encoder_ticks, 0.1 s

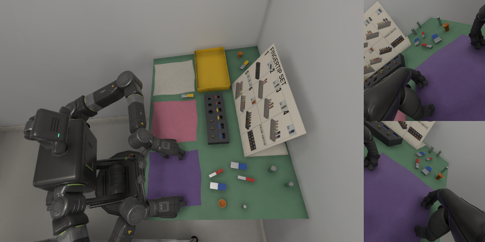R joints 115 74 -84 129 69 -80 66, 489 -288 15, 2 7 -100, 99 -16 1, 47, tips 15 15 124, 24 78 125, 6 78 124, -10 40 66, -21 39 60. L joints 118 10 -90 99 66 -79 82, 526 -95 15, -1 -7 -100, -98 22 0, 47, tips 16 -15 124, 24 -78 125, 6 -77 124, -10 -40 66, -21 -39 60. Torso joints 115. Base. Camera 638 -349 846, -3 46 -89, 97 -20 -14
3360,2893,1088,3512,2834,1137,2798,47,15,15,124,24,78,125,6,78,124,-10,40,66,-21,39,60,3393,2160,1025,3179,2802,1148,2977,47,16,-15,124,24,-78,125,6,-77,124,-10,-40,66,-21,-39,60,115,0,0,2048

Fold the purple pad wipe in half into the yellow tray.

3360,2893,1088,3512,2839,1135,2797,46,15,16,124,24,78,125,6,78,126,-10,40,66,-21,39,60,3393,2159,1025,3180,2804,1147,2977,47,15,-16,124,24,-78,125,6,-79,126,-10,-41,66,-21,-39,60,114,0,0,2048
